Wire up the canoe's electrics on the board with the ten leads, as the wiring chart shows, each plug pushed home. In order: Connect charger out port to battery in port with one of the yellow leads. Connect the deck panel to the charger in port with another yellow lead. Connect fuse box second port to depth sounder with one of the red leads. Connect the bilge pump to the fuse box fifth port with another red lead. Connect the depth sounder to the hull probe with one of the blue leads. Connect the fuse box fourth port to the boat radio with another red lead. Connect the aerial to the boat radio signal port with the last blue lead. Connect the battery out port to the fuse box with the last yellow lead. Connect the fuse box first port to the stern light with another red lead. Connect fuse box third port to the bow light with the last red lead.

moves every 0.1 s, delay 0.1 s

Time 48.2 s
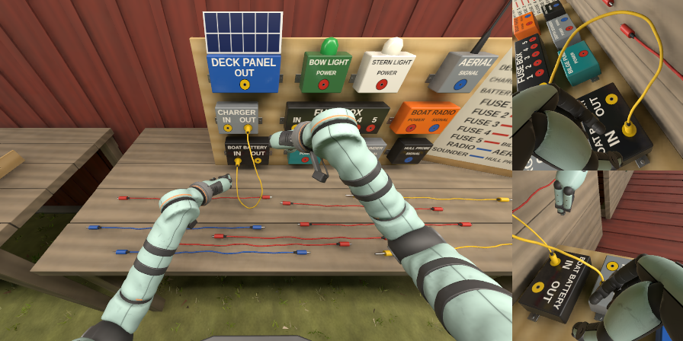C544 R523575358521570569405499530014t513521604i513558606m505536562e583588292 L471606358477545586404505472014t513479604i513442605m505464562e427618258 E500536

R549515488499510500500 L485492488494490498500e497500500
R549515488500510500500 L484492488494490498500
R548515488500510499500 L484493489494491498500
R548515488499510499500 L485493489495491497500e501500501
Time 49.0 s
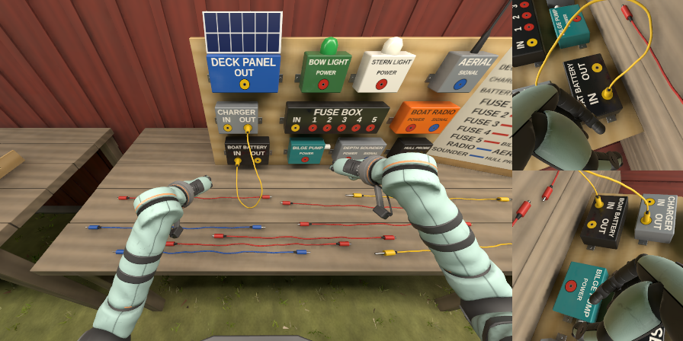C544 R566589347539570559417499556014t513521604i513558606m505536562e607597264 L456601348459562567417504445014t513479604i513442605m505464562e427619258 E500536

R547514488499510500500e512505467 L484493489494491498500e497497506
R542512489499509500500e509503471 L485493490495491498500e499497505
R535510491500507499500 L487495491496493498500e499498505
R525507494500505499500 L491495494497495499500e499498504
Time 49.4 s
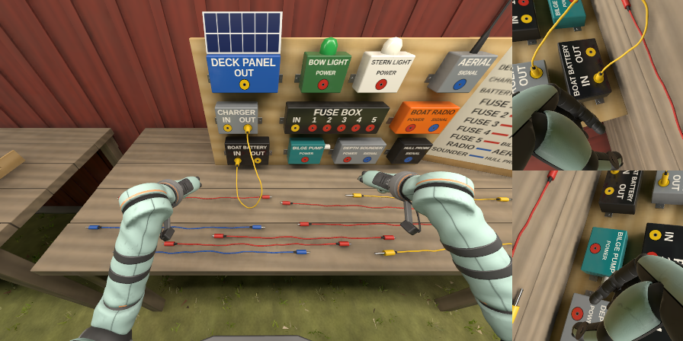C544 R586596342547571552426499567014t513521604i513558606m505536562e613599249 L449599343453568556425502434014t513479604i513442605m505464562e427618259 E500536

R515504496500504500500 L494496496498496500500e502499503
R506501497 L496498498499498500500
hold
R499498499
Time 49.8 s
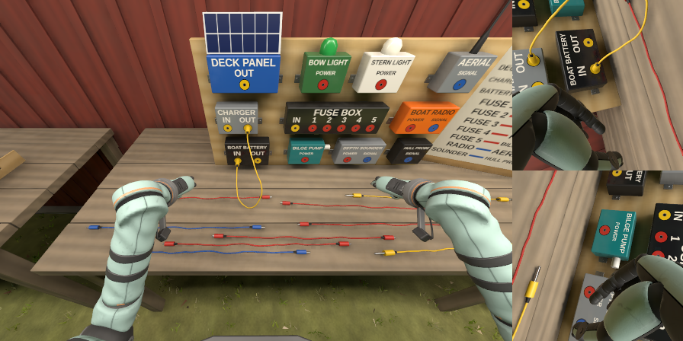C544 R594598340550571550430499571014t513521604i513558606m505536562e614600244 L446598341450570551429500430014t513479604i513442605m505464562e427618260 E500536

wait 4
R498498499 L499499499
hold
hold
hold
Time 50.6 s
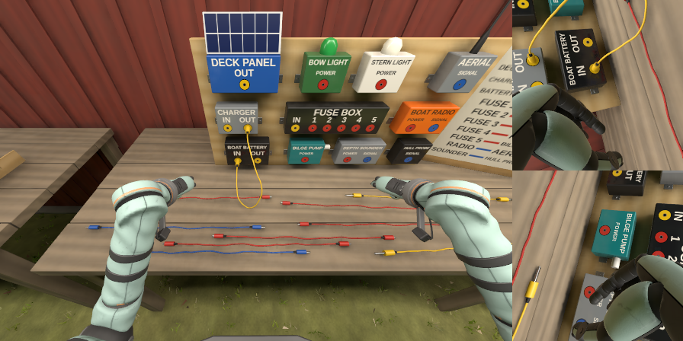C544 R594598340550571550430500571014t513521604i513558606m505536562e614600244 L446598341450570551429500430014t513479604i513442605m505464562e427618260 E500536

B500498500
B500493500
B500485500
R502499499500500500500 L502498499500500500500 B500477499
B500470499
